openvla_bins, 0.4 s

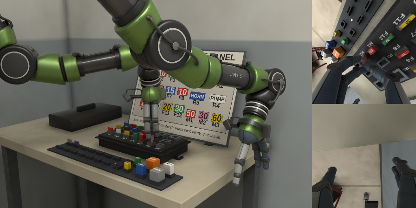R 244 176 904, 1 98 22, 66 -17 73, 126, tips 0 -75 146, 12 74 147, -12 74 147. L -9 88 1014, 4 99 -14, 10 14 99, 0, tips 0 6 143, 12 -13 147, -12 4 141. Base. Camera 376, -1 -98 -22

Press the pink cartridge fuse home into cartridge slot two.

128 128 128 128 128 128 255 128 128 128 128 128 128 128 128 128 127 132 129 128 128 128 0 128 128 128 128 128 128 128 128 128 128 128 128
